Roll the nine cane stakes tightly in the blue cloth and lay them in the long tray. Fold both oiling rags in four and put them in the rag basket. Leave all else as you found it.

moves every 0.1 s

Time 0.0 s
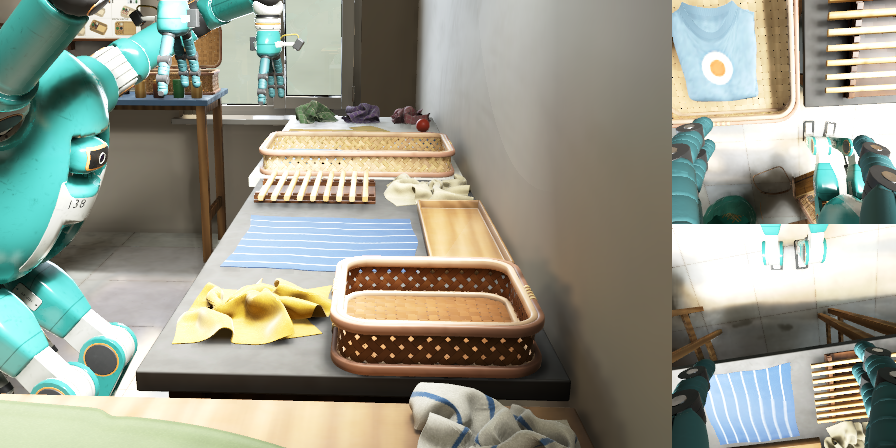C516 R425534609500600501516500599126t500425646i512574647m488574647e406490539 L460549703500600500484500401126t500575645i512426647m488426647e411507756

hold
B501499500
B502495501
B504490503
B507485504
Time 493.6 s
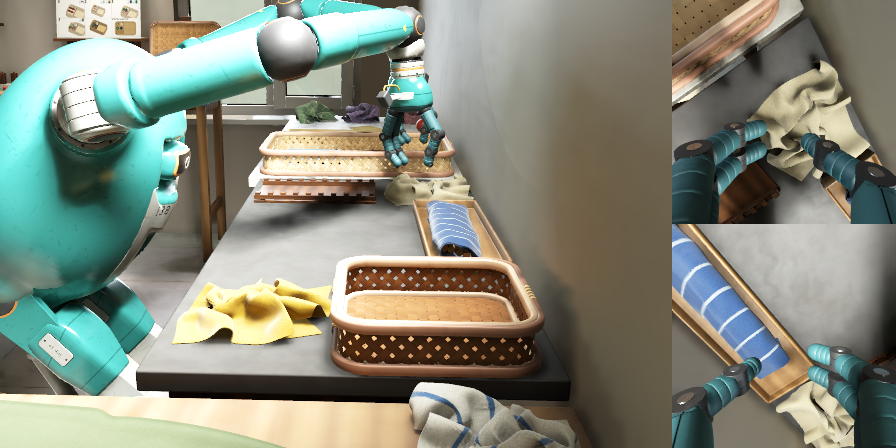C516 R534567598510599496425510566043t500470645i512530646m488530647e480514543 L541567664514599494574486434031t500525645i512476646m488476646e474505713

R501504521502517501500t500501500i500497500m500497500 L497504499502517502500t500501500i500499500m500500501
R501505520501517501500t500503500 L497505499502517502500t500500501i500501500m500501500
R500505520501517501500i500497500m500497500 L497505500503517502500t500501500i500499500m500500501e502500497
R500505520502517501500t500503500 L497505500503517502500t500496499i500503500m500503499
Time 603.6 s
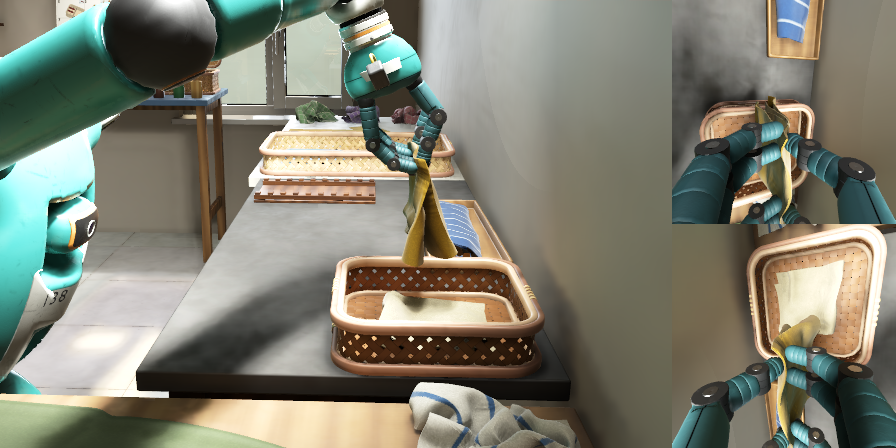C516 R523544477539592498408539505000t500492643i512509645m488508645e460504418 L524543500539592498592461495000t500508644i512491645m488491646e465492568

R530501466499500493500 L531501466499500492500
R527502470500501493500m500491497 L527503471500500493500
R525503474500500494500 L524503475500500493500
R521503480500500495500 L521504481499500494500
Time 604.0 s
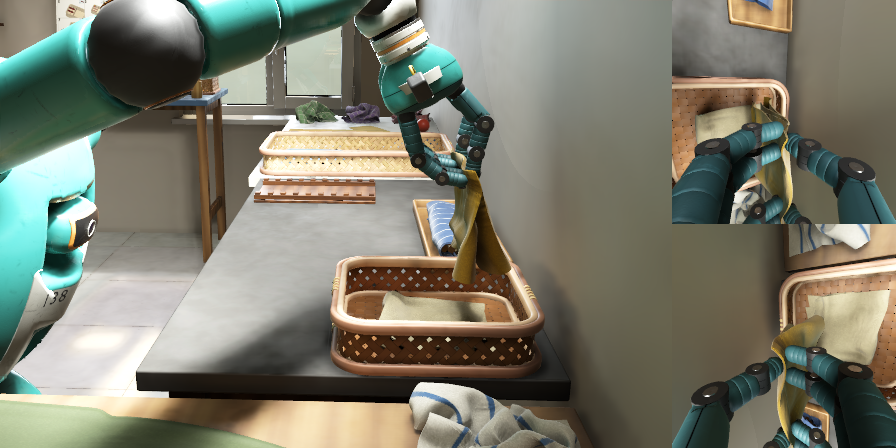C516 R534544465547588498412547505000t500491643i512509645m488508645e458507411 L535543488547588498588453495000t500508644i512492645m488491645e467496551

R516504486500500495500t500512494 L517504487499500495500
R511503491 L512503491
R507502494500500498500i500490496 L507502494500500498500
hold
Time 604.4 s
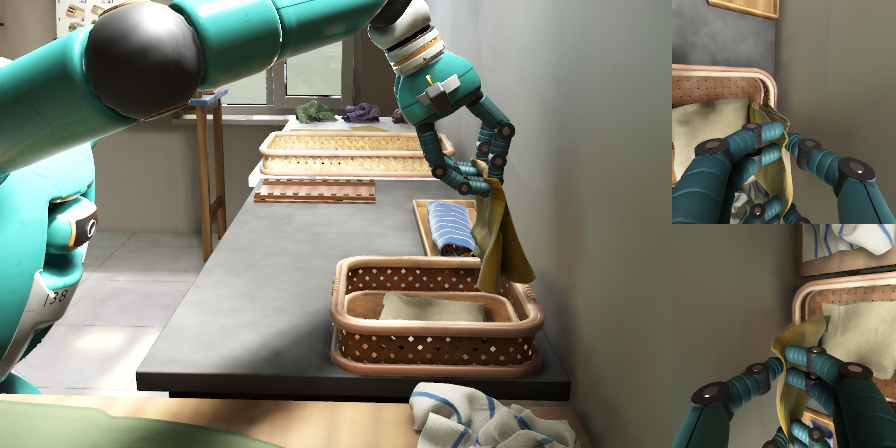C516 R540546460551586498414551505000t500491643i512509645m488508645e458509409 L541545483551586497586449495000t500508644i512492645m488491645e468500545

L501500500
hold
R500500500
hold
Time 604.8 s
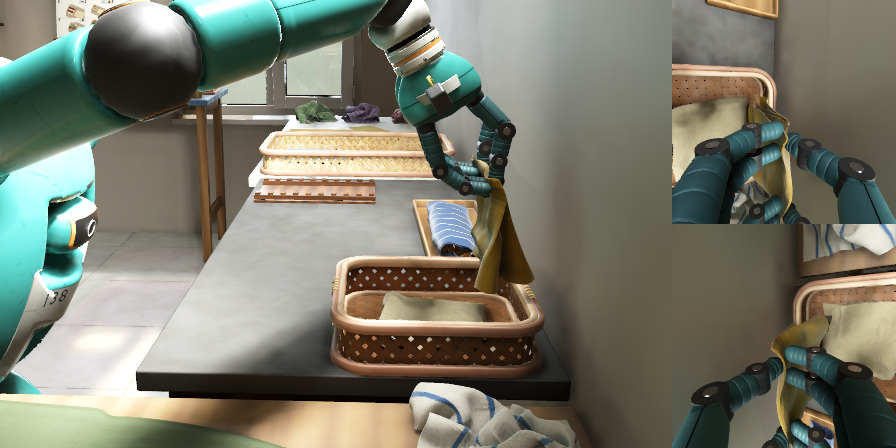C516 R540546460551586498414551505000t500491643i512509645m488508645e458509409 L541545483551586497586449495000t500508644i512492645m488491645e468500545

hold
hold
hold
hold
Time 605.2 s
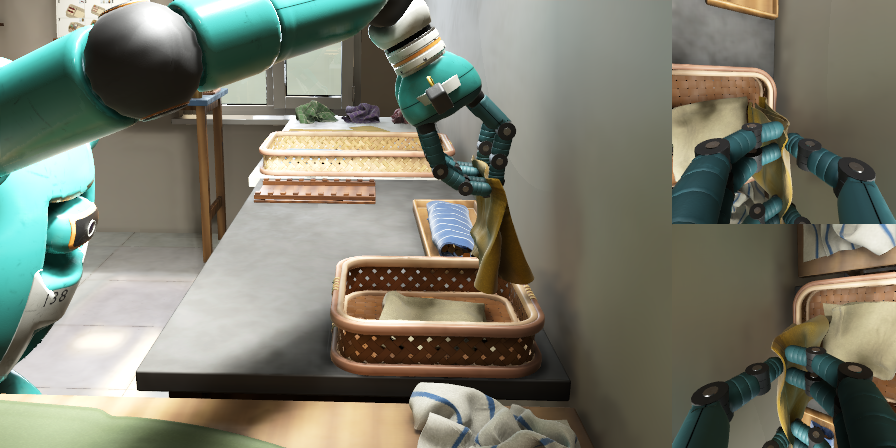C516 R540546460551586498414551505000t500491643i512509645m488508645e458509409 L541545483551586497586449495000t500508644i512492645m488491645e468500545

hold
R503503498500500499500 L503503498500500499500
R506507496500500498500 L507507496500500498500
R511512493500500498500 L511513493500500497500
